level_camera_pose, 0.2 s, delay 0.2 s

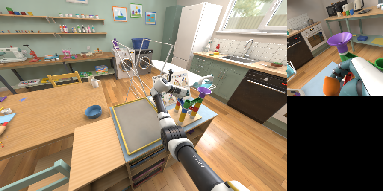R 296 393 603, 45 59 67, 83 0 -55, 32, tips 15 23 125, 24 71 126, 7 68 125, -10 43 56, -22 42 51. Base. Head -14 31. Camera 1417, 1 58 81, 100 -2 0
R574598401545559567583500445032t500500500i500500500m500500500r500500500l500500500 B500500500 E500500

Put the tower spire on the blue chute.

R574600401547555569583498444017t501511498i499493498m500495498
